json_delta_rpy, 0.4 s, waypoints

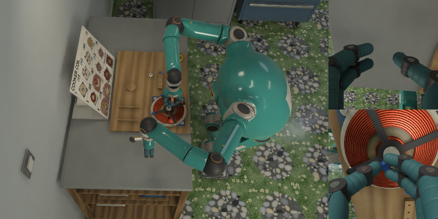R 382 78 97, -2 0 -100, 100 7 -2, 2, tips 0 -10 145, 12 8 146, -12 9 146. L 471 369 144, -1 0 -100, 12 -99 0, 26, tips 0 22 145, 12 -21 146, -12 -21 146. Base. Camera 410 985 1552, 0 -51 -86, -100 -8 4

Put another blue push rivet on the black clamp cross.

{"right": {"position": {"x": -27.3, "y": 76.4, "z": -15.3}, "rotation": {"roll": 0.3, "pitch": -0.1, "yaw": 0.0}, "grip": 0.00, "thumb": {"thumb_x": 0.0, "thumb_y": 5.8, "thumb_z": -2.5}, "index": {"index_x": 0.0, "index_y": -4.3, "index_z": -1.8}, "middle": {"middle_x": 0.0, "middle_y": -4.5, "middle_z": -1.8}}, "left": {"position": {"x": 0.0, "y": -0.1, "z": 0.9}, "rotation": {"roll": -0.1, "pitch": 0.0, "yaw": 0.0}, "thumb": {"thumb_x": 0.0, "thumb_y": 0.1, "thumb_z": 0.0}, "index": {"index_x": 0.0, "index_y": 0.3, "index_z": -0.1}, "middle": {"middle_x": 0.0, "middle_y": 0.0, "middle_z": -0.2}}}
